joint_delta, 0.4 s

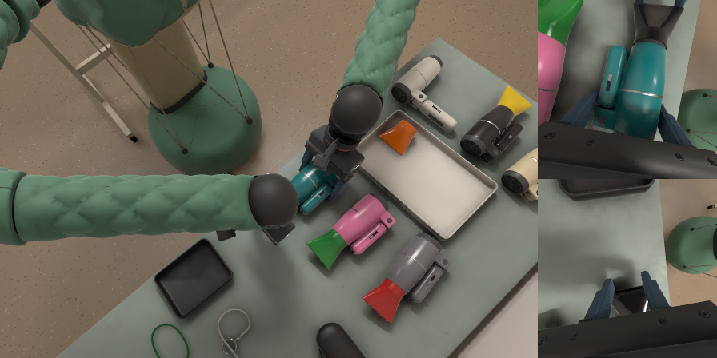R joints 108 41 -121 98 -71 80 -37, 776 -237 832, -21 -5 -98, -98 6 21, 42. L joints 81 27 -86 94 93 -68 -28, 796 -83 820, -2 -42 -91, -100 5 0, 82. Torso joints 542. Camera 987 -311 1574, -34 19 -92, 70 70 -11

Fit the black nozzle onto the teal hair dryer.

R496487506497503499510500 L500500500499501499500490
